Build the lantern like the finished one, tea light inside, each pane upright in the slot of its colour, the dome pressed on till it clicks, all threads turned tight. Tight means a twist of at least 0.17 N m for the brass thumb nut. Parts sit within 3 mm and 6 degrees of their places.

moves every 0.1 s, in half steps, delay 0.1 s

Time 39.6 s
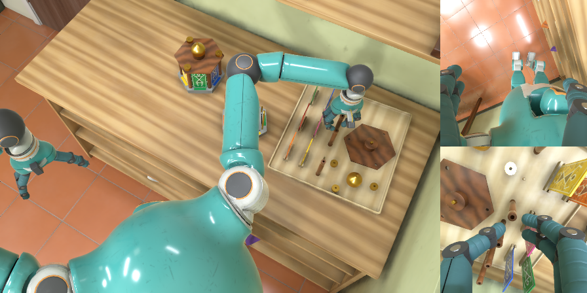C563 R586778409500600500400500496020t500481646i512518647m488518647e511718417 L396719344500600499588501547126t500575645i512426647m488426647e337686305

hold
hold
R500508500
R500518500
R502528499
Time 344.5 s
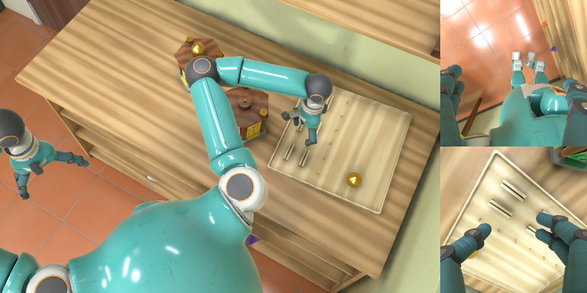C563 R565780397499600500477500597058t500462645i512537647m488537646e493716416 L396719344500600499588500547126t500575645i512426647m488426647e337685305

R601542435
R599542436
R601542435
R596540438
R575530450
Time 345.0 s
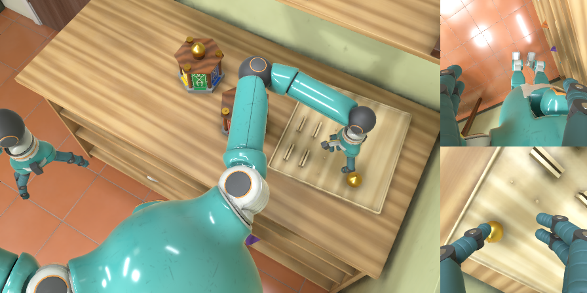C563 R590790381499600500477500597058t500462645i512537647m488537646e528722415 L396719344500600499588500547126t500575645i512426647m488426647e337685305

R548520467
R523510484
hold
R500500500499500498500
hold
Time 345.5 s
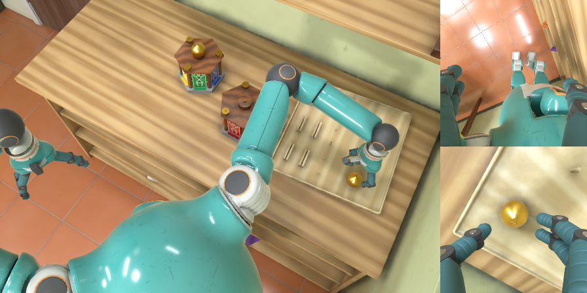C563 R599794375499600500477500597058t500462645i512537647m488537646e536723412 L396719344500600499588501547126t500575645i512426647m488426647e337685305

R500502500
R500514500
R500528500
R500542500
R500550500
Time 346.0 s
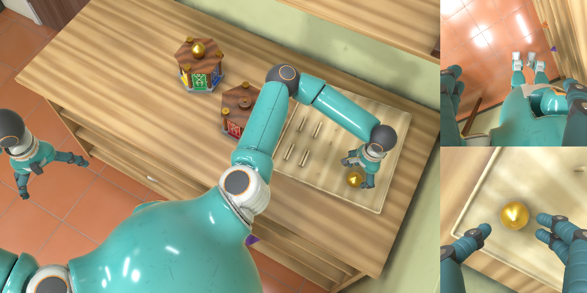C563 R599798375500600500477500597058t500462645i512537647m488537646e536725412 L396719344500600499588501547126t500575645i512426647m488426647e337685305

R501544502
R500530500
R500514500
hold
hold
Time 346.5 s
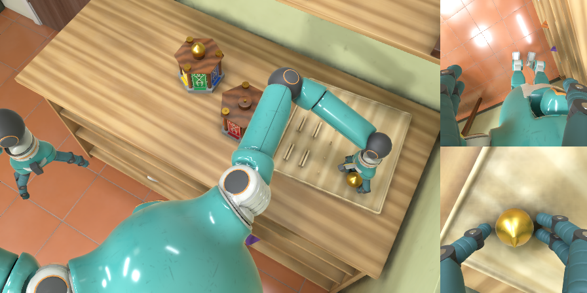C563 R599807375500600500477500597058t500462645i512537647m488537646e538727412 L396719344500600499588501547126t500575645i512426647m488426647e337685305

Rt500501500i500499500m500499500
Rt500505500i500495500m500495500
hold
Rt500505500i500495500m500495500
Rt500505500i500495500m500495500
Rt500505500i500495500m500495500
Rt500505500i500495500
Rt500501500i500499500m500499500
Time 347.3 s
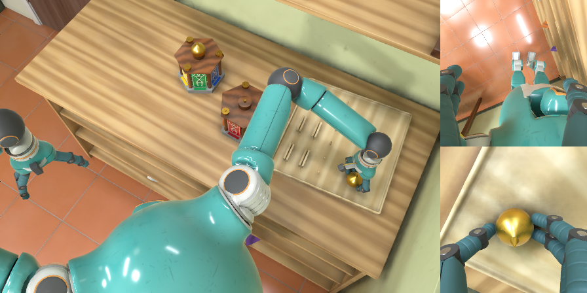C563 R599807375500600500477500597044t500469646i512530647m488530647e537727412 L396719344500600499588501547126t500575645i512426647m488426647e337685305

Rt500509498i500493499m500494499
Rt500518495i500487497m500487497
Rt500523492i500483495m500483495
R500488500t500521493
R500470500t500522493i500482495m500482495
R491458505
R479454512
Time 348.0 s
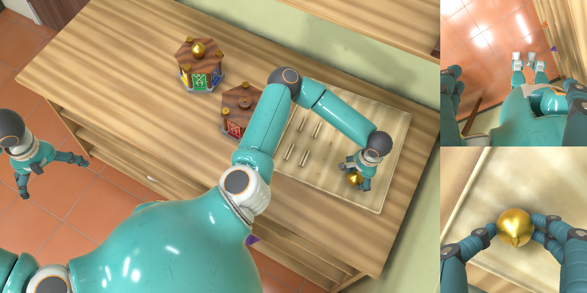C563 R599803375500600500477500597040t500471645i512529647m488529646e536725413 L396719344500600499588501547126t500575645i512426647m488426647e337685305

R456456528
R432458546
R415458556
R408456560
R408456560
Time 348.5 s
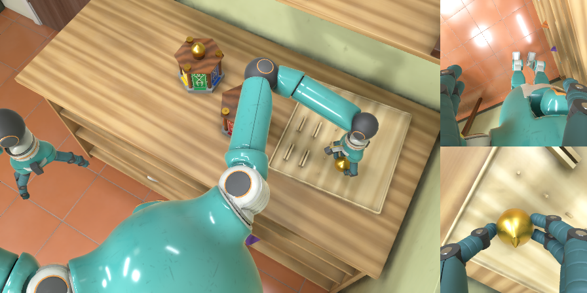C563 R580789388500600500477500597040t500471645i512529647m488529646e512720417 L396719344500600499588501547126t500575645i512426647m488426647e337685305

R408454560
R408454560
R408456560
R408456560
R406456561
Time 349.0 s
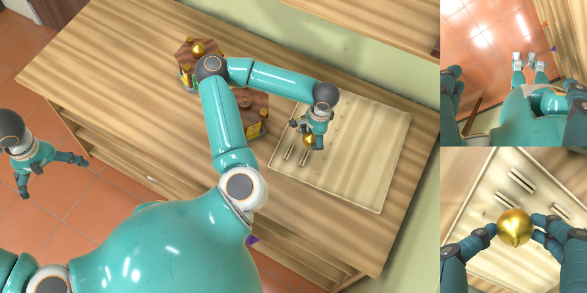C563 R555777404500600500477501597040t500471645i512529647m488529646e480713412 L396719344500600499588501547126t500575645i512426647m488426647e337685305

R406456561
R407458563
R405464564
R404470562
R406476561e443496454
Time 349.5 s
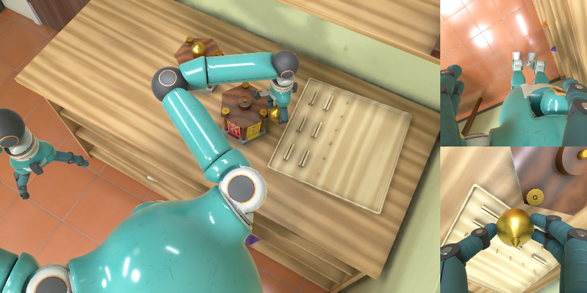C563 R529766421501600499477501597040t500471645i512529647m488529646e457712398 L396719344500600499588501547126t500575645i512426647m488426647e337685305

R410482559e453496458
R428490547
R455502531
R479506515
hold
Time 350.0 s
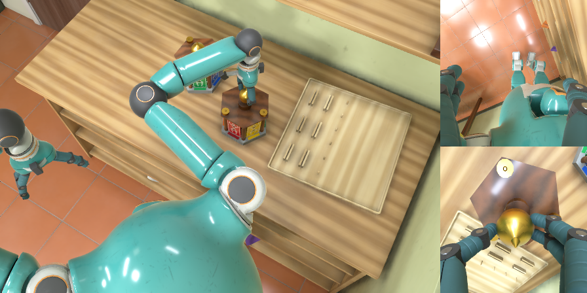C563 R513764431501600499477501597040t500471645i512529647m488529646e449712391 L396719344500600499588501547126t500575645i512426647m488426647e337685305

hold
R500500500
R500502500
R502508499
R502512499
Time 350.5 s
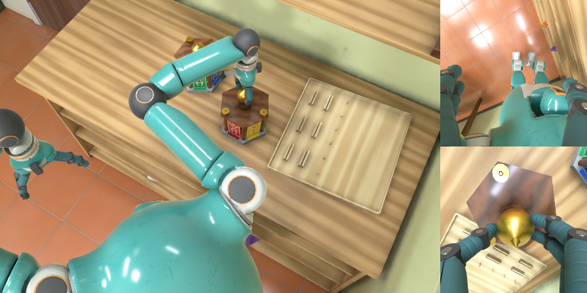C563 R513765431500600500477500597040t500471645i512529647m488529646e449713391 L396719344500600499588501547126t500575645i512426647m488426647e337685305

R501512497
R501510497
R502510499
R500510500
R500510500
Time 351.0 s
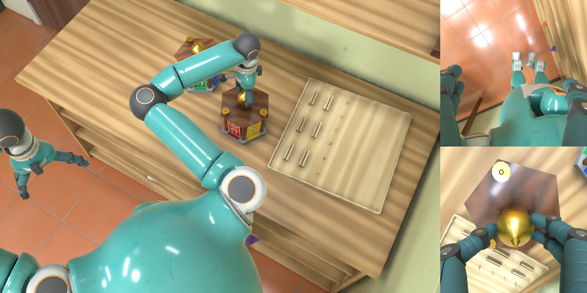C563 R513768431500600500477500597040t500471645i512529647m488529646e449715391 L396719344500600499588501547126t500575645i512426647m488426647e337685305

R500510500
R500510500500502500500
R500510500
R500508500
R500506500
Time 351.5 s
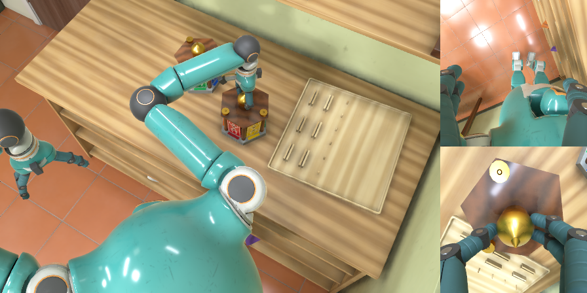C563 R513771431500600500478500598040t500471645i512529647m488529646e449716391 L396719344500600499588501547126t500575645i512426647m488426647e337685305

R500504500
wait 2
R500504500t500512497i500490498m500490498
R500502500t500501500i500499500m500499500
Rt500499500i500501500m500501500
Rt500498500i500503500m500503500
Rt500498500
